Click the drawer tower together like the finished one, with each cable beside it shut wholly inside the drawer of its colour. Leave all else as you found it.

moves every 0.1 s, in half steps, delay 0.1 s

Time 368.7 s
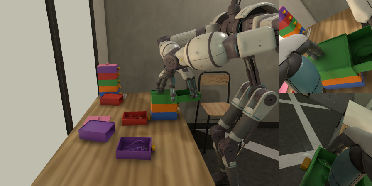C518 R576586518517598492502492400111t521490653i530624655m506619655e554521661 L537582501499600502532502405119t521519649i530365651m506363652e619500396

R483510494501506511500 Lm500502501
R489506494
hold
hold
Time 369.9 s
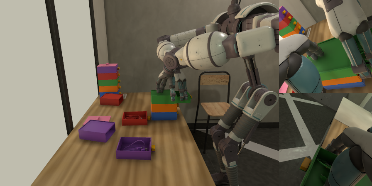C518 R561588517511599491498491400114t522487652i530624655m506620655e554519660 L537582501499600502532502405119t521519649i530365651m506364651e619500397

R498502499t500501500m500501500 Lm500504502
R498498499t500499499i500504498m500503500
R498478499t500496498i500511495m500509500
R502456501502500501500t500492497i500521490m500514497
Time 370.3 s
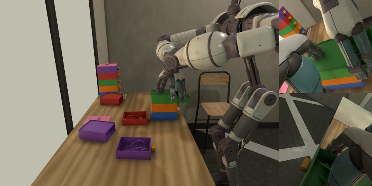C518 R561588518511599492498492400117t522486651i530624655m506622655e554519660 L537582501499600502532502405119t521519649i530365651m506364652e619500397

R513444506503500503500t500494497i500516491e494460504 Lm501504501
R529450514503500503500t500498498i500508495e497460509
R549468525506500506500t500501500i500499499
R566490535510502509500t502501501i500497502
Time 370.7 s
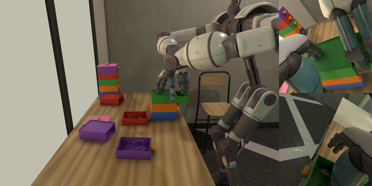C518 R564577520508599493498494400119t522480648i530639648m506635652e553512661 L537582501499600502532502405119t521519649i530365651m506364652e619500397

R574502537509502511500i500497502
R568512535508500509500t499500500i500497502
R545534523506500506500 Lm500505501
R518550510e504528499
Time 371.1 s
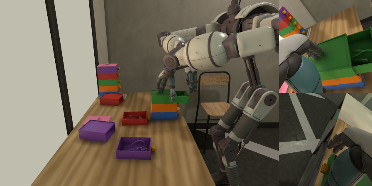C518 R579578527501600499498499400119t522481649i530636650m506635652e554511665 L537582501499600502532502405119t521519649i530365651m506364652e619500397

R493554502
R473544499
R454524499
R441508501
